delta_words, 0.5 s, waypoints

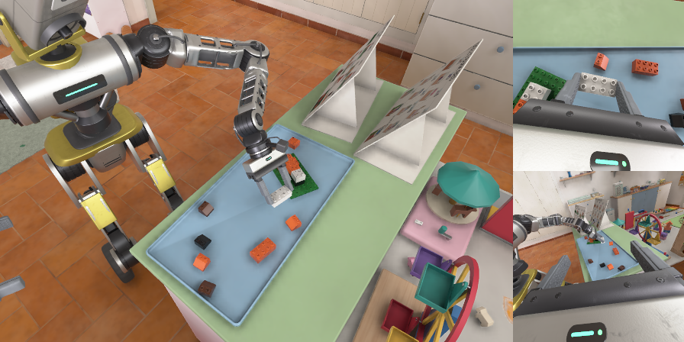R -370 432 209, 81 17 56, 57 -3 -82, 110. L 60 699 511, 40 77 -51, -79 0 -62, 62. Base. Camera 774, 0 76 65, 100 0 0

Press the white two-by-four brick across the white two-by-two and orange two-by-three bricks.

L right 31 up 19 away 41 ccw 35 close 10
